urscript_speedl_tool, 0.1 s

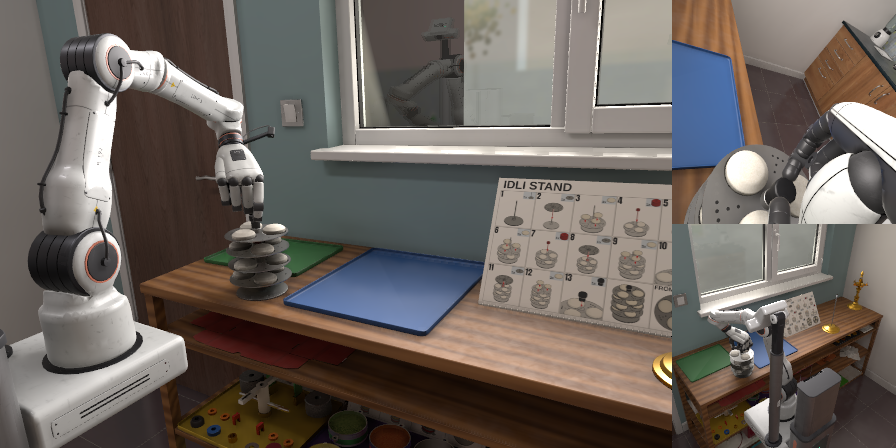R -221 306 1236, 1 100 1, 33 1 -94, 11, tips 25 44 154, 25 88 156, 9 64 89, -15 61 80, -31 59 72. Base. Camera 1312, -1 25 97, 100 6 0

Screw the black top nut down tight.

speedl(in_tool([0.001, -0.009, 0.001, -0.02, -0.01, 2.01]), a=5)
rq_move(255)
set_thumb([0.000, 0.000, 0.000])
set_index([0.000, 0.000, 0.000])
set_middle([0.000, 0.000, 0.000])
set_ring([0.000, 0.000, 0.000])
set_little([0.000, 0.000, 0.000])
set_base([0.000, 0.000, 0.00])
